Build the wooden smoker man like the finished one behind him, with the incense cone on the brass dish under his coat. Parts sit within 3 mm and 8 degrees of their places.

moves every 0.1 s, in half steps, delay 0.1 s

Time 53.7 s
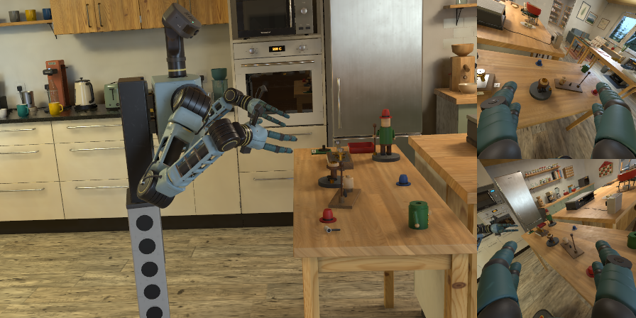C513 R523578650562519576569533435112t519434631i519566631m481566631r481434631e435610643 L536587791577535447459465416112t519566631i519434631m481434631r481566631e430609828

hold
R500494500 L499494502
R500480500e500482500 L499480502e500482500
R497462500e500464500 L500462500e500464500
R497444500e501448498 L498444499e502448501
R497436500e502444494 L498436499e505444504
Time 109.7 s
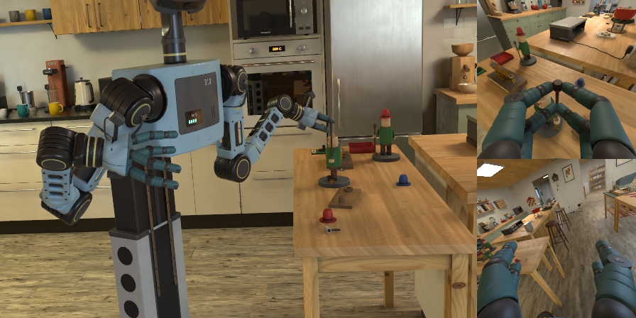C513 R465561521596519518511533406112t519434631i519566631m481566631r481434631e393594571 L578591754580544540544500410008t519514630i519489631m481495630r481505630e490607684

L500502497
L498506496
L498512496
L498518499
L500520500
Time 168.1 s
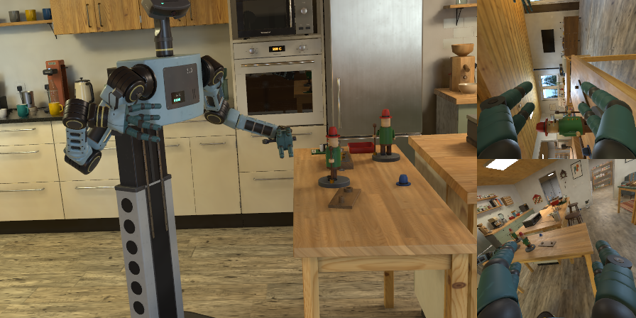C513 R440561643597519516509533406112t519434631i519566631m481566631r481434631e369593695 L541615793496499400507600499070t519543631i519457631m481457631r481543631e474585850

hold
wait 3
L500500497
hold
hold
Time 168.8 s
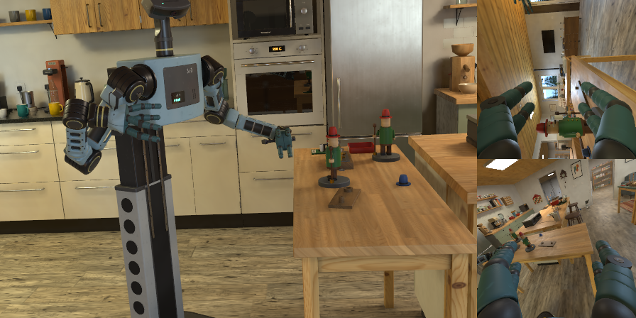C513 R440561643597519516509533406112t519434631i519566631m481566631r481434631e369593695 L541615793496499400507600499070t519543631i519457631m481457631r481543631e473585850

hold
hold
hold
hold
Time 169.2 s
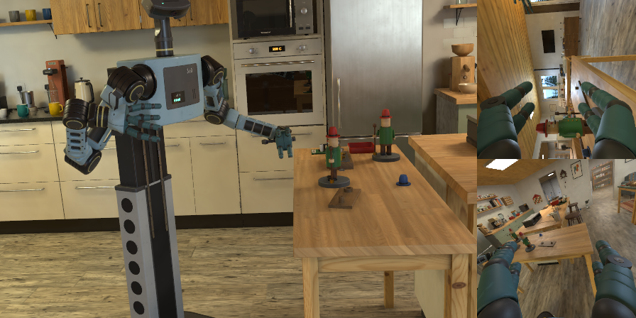C513 R440561643597519516509533406112t519434631i519566631m481566631r481434631e369593695 L541615793496499400507600499070t519543631i519457631m481457631r481543631e473585850

hold
hold
hold
hold
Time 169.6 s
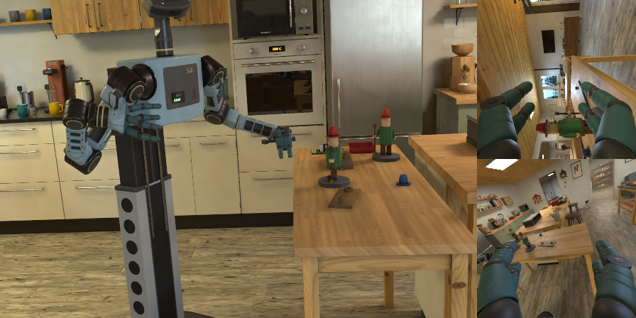C513 R440561643597519516509533406112t519434631i519566631m481566631r481434631e369593695 L541615793496499400507600499070t519543631i519457631m481457631r481543631e473585850

done
